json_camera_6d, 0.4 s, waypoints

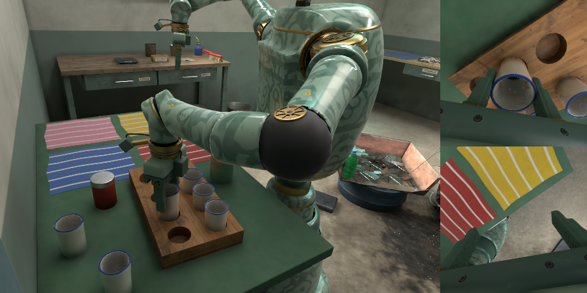R -171 -337 1157, -11 89 44, -11 -45 88, 110. L -120 120 655, -5 89 46, 31 -42 85, 52. Base. Camera 1297, 6 -89 -45
{"right": {"position": [-0.171, -0.337, 1.157], "rotation": [-0.988, -0.045, -0.150, -0.113, -0.455, 0.883], "gripper": 0.110}, "left": {"position": [-0.120, 0.120, 0.655], "rotation": [-0.948, -0.188, 0.256, 0.313, -0.422, 0.851], "gripper": 0.052}, "base": [0.000, 0.000, 0.000]}

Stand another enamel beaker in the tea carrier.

{"right": {"position": [-0.171, -0.337, 1.157], "rotation": [-0.988, -0.045, -0.150, -0.113, -0.455, 0.883], "gripper": 0.110}, "left": {"position": [-0.121, 0.129, 0.660], "rotation": [-0.948, -0.192, 0.255, 0.315, -0.425, 0.849], "gripper": 0.048}, "base": [0.000, 0.000, 0.000]}
